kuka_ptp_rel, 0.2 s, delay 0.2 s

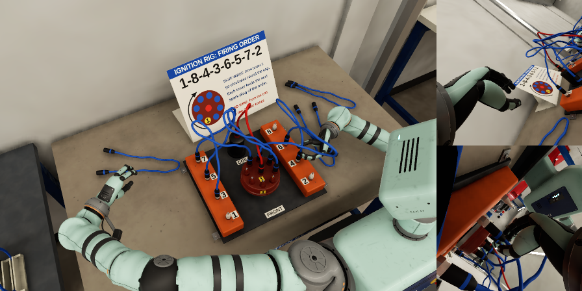R joints 39 37 -28 93 -73 92 -15, 439 -40 118, 26 97 -1, -97 26 3, 23, tips 13 21 104, 20 57 105, 5 57 105. L joints 94 95 -120 57 -114 -96 -85, 524 513 240, 49 -57 -66, -40 52 -75, 22, tips 13 -22 105, 20 -57 105, 5 -57 105. Torso joints 209. Base. Camera 4 460 1052, 52 -22 -83, -43 -90 -3

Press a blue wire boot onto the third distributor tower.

R: PTP_REL {A1 -0.23, A2 -0.98, A3 -1.77, A4 -4.07, A5 -0.32, A6 1.53, A7 -3.87}
L: PTP_REL {A1 -4.15, A2 -3.16, A3 0.22, A4 -2.88, A5 3.08, A6 -1.55, A7 -0.72}
SET_torso({t1 15.1})
